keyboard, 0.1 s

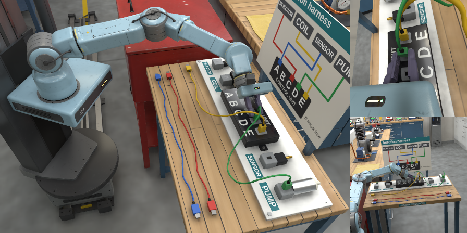R 249 673 642, 21 52 -83, -97 1 -24, 19. Base. Camera 744, 0 73 68, 100 -1 0

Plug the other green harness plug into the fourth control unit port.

> f5 x19
